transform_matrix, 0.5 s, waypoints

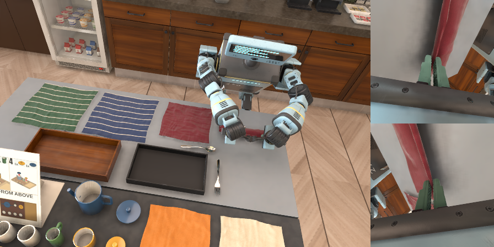R 586 -87 34, -62 0 -79, 79 0 -62, 7. L 577 97 35, -64 0 -77, -77 -1 64, 7. Base. Camera 1478 -282 1010, -69 -2 -73, -12 99 9
right matrix: 0.000 0.787 -0.617 0.586 1.000 0.002 0.002 -0.087 0.003 -0.617 -0.787 0.034; gripper: 0.007
left matrix: 0.006 -0.770 -0.638 0.577 -1.000 -0.008 0.000 0.097 -0.006 0.638 -0.770 0.035; gripper: 0.007
base: 0.000 0.000 0.000

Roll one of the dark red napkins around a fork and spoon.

right matrix: 0.000 0.779 -0.627 0.587 1.000 0.000 -0.001 -0.087 -0.001 -0.627 -0.779 0.033
left matrix: 0.005 -0.761 -0.648 0.580 -1.000 -0.007 0.001 0.097 -0.005 0.648 -0.761 0.031
